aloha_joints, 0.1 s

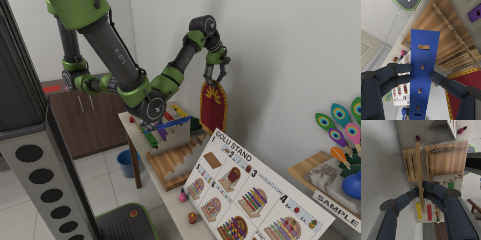R joints -19 18 114 -13 -92 -165, 567 -77 383, 3 0 -100, -100 1 -3, 0, tips 0 -8 144, 12 10 146, -12 10 146. L joints -67 -19 123 -44 -87 -72, 300 -63 233, 27 -40 -88, 81 58 -2, 32, tips 0 24 128, 12 -25 130, -12 -25 131. Torso joints 786. Base. Camera 68 -701 666, 40 76 -51, 88 -47 -1
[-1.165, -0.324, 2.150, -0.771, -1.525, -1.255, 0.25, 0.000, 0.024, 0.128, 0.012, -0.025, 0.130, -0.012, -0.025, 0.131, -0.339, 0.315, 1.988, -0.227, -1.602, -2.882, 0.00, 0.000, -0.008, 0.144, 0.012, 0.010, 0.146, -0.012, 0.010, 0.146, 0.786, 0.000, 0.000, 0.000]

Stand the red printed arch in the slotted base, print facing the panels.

[-1.164, -0.324, 2.149, -0.771, -1.524, -1.256, 0.14, 0.000, 0.018, 0.125, 0.012, -0.020, 0.129, -0.012, -0.020, 0.128, -0.363, 0.195, 2.048, -0.224, -1.601, -2.860, 0.00, 0.000, 0.006, 0.137, 0.012, -0.005, 0.139, -0.012, -0.005, 0.140, 0.786, 0.000, 0.000, 0.000]
